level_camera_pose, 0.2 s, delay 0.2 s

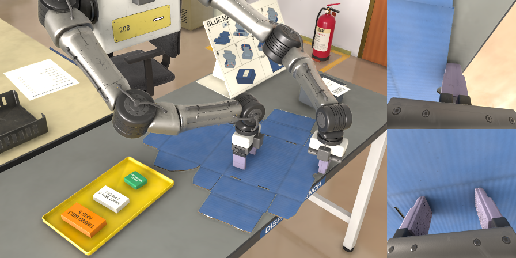R 143 813 994, 0 100 0, 49 0 87, 70. L 371 816 945, 1 100 0, 85 -1 -53, 0. Base. Camera 1648, -1 58 81, 100 2 0
R536703498500600500549500587070 L593704486501600500585499447000 B500500500

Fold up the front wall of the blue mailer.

R535705498500600500549500587070 L592702487483598494584511446000
